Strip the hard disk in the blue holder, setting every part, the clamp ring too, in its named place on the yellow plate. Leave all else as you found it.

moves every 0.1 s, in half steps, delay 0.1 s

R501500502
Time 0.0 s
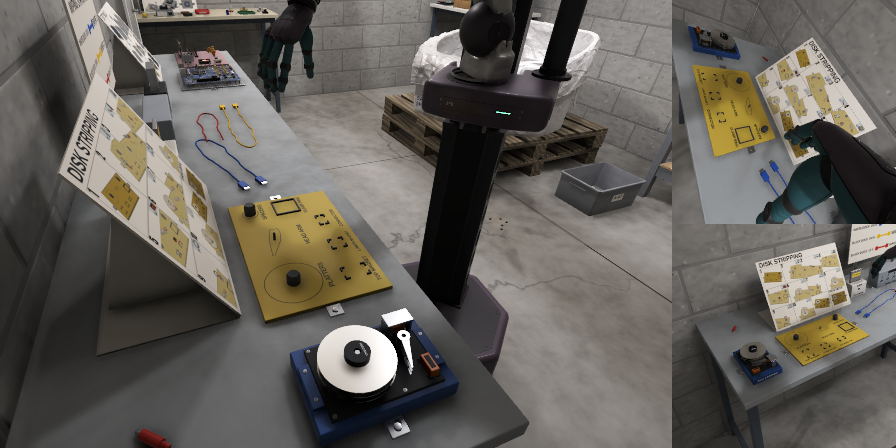C534 R478549464500600500452500412096t515488623i521606624m504606625r487607622l472604602e558444490

B505502500
B517506500
B532511500
R501500491 B544516500
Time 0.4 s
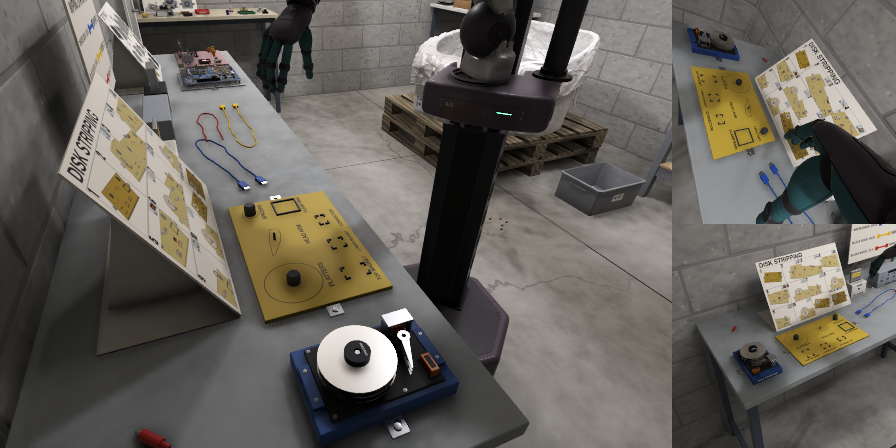C534 R478549462500600500452500412096t515488623i521606624m504606625r487607622l472604602e558444488

B549518500
B547517500
B538514500
B524509500
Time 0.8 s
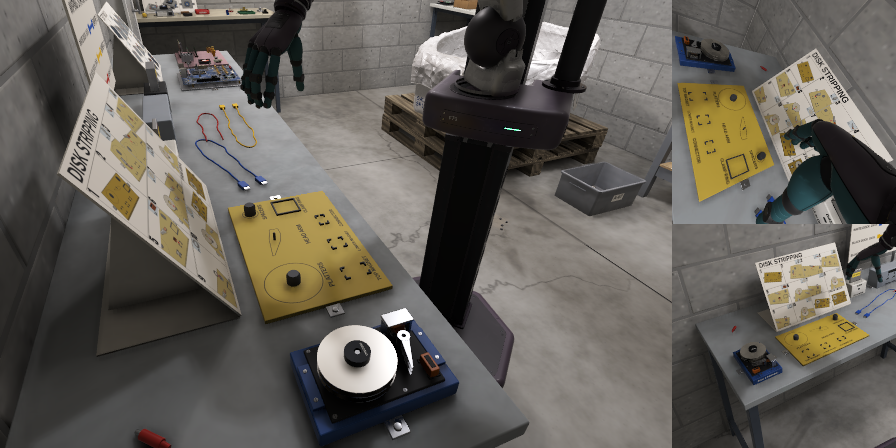C534 R474549437500600500452500412096t515488623i521606624m504606625r487607622l472604602e555444467

hold
hold
hold
hold
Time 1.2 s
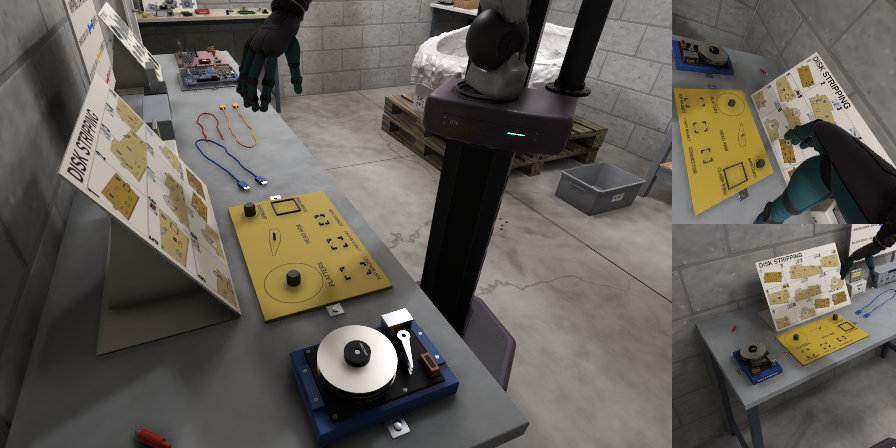C534 R474548434500600500452500412096t515488623i521606624m504606625r487607622l472604602e554444461

hold
hold
hold
hold
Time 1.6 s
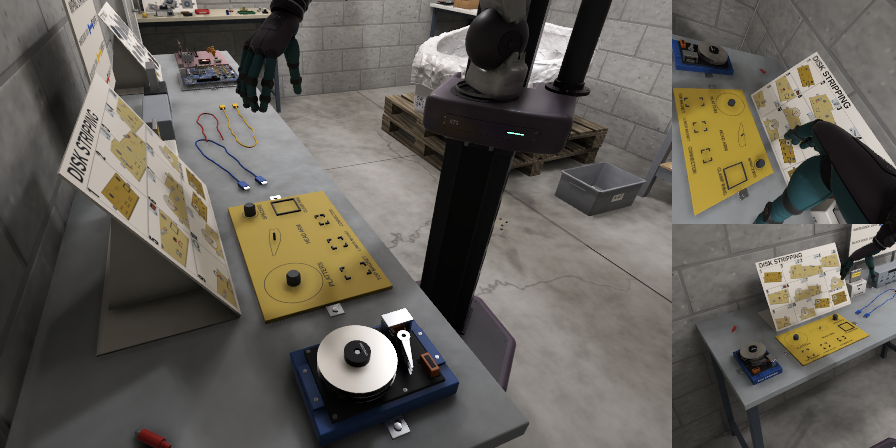C534 R474549434500600500452500412096t515488623i521606624m504606625r487607622l472604602e554444461

hold
Rm500497500
Ri498500500m500480498r500487501l500497502
Ri496500500m501453483r500460494l502476507
Ri495500500m502445459r502440468l506444494
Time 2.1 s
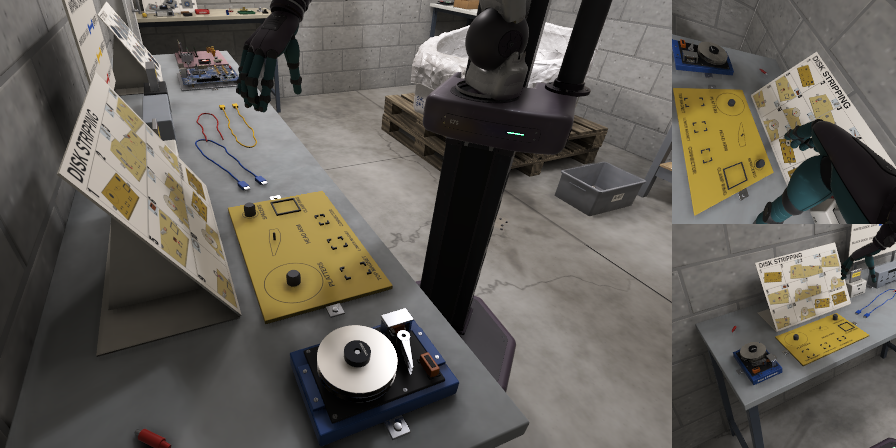C534 R474549434500600500452500412096t515488623i520606624m504591624r487597623l472602604e554444461

Rm502463455r503451451l507440465
Ri498500500m501486469r503478455l504465454
Rl501493468
Rl500501487
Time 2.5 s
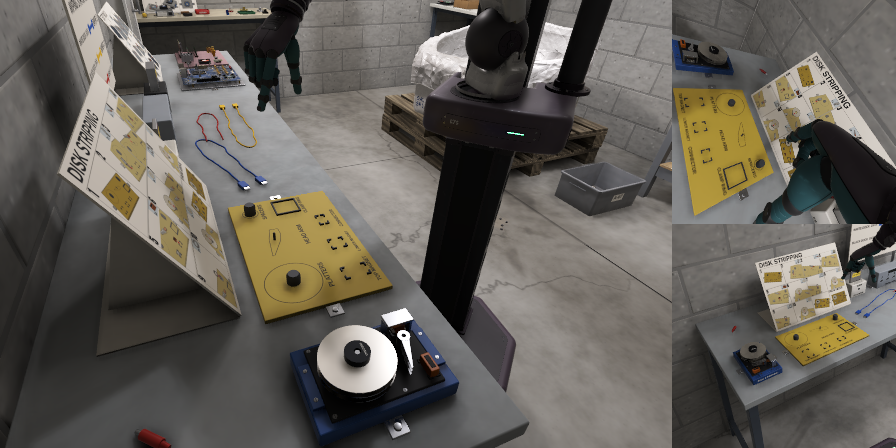C534 R474549434500600500452500412071t515488623i516605624m506544576r490540571l478538568e554444461

Rt500502501i500498501r500500497l501501495
R507500491500504500500t500512501i500489501
R515500474500508500500i500488501
R526498450500512500500t500513501i500487500
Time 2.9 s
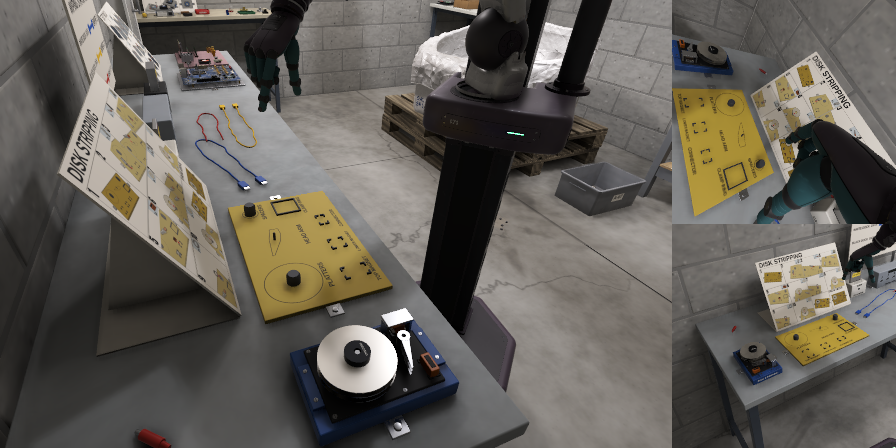C534 R474549433500600500451500413061t515494624i515597626m506543575r490540566l479539560e554444461

R538498427500514500500i500488500
R549498405500516500500t500506499i500487500
R556500391500518500500t500509499i500489500
R559500383500518500500t500510500i500495500
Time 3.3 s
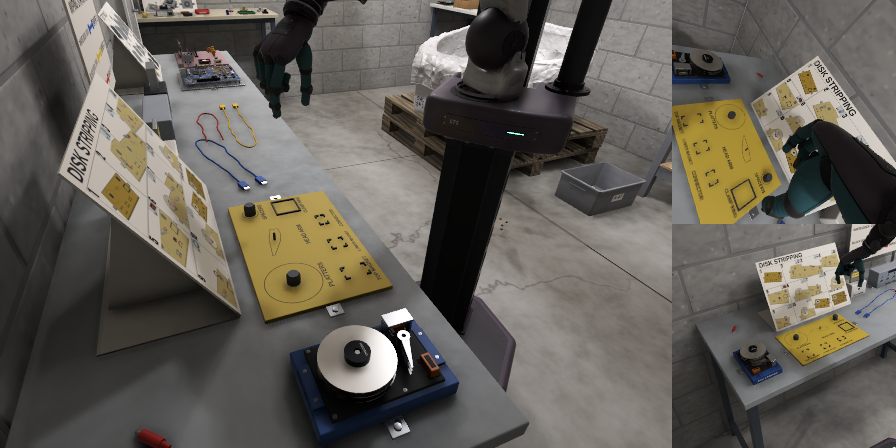C534 R481549420501600500444501417041t515506625i515581625m506543575r490540566l479539560e560443459

R560500381498520501500t500510500i500497500
R560498381498520501500t500503500i500494500m500500499l500500499
R559498383498520501500t500498500i500499500
R558500386500520500500t500503500i500496500
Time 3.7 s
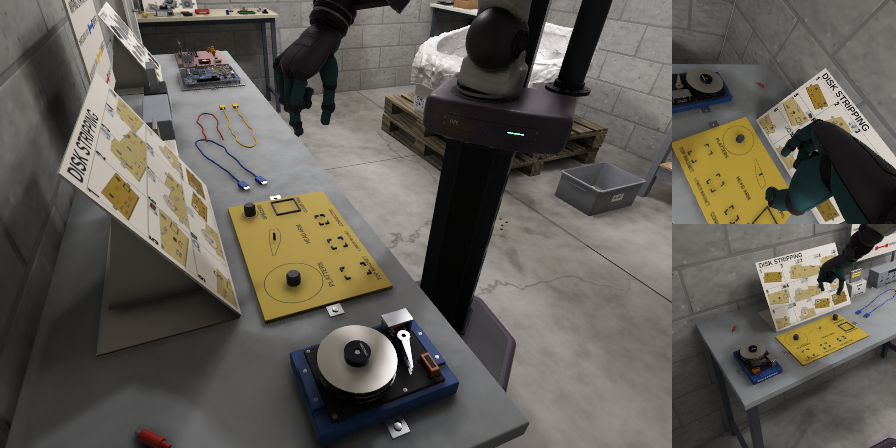C534 R491549399500600500434500425029t515515625i516575625m506543574r490540566l479539559e566442457

R556504391500522500500t501514498i501488498m501501498r500501498l500500498
R554508392498522501500t500502500i499500500m500501500r499500500l500500501e523508438
R556512391498522501500t499498500i499506500m500500501r500500501l500500501e527514425
R557520389498522501500i499508501e536520411
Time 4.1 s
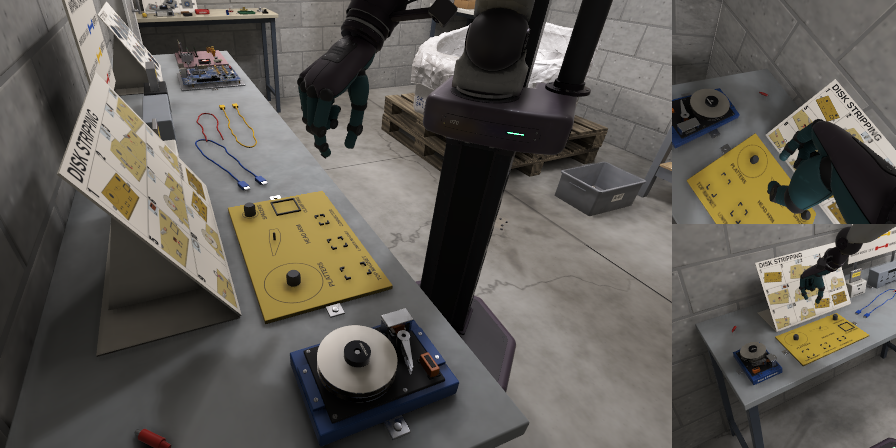C534 R501550380500600500425500433022t515520624i515571625m506544573r490540565l479539559e569443449

R558530386500522500500e550530394
R558538388500522500500
R556550391498522501500
R551564400498522501500
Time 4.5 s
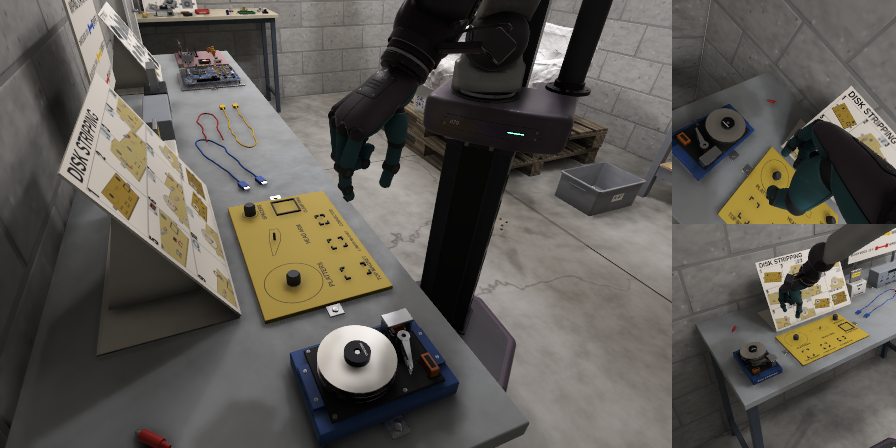C534 R511556360500600501417501444028t515517624i515576626m506543574r490540566l479539560e577447431

R545582411498520501500
R538596427500520500500
R526602450500518500500
R517596469498516501500
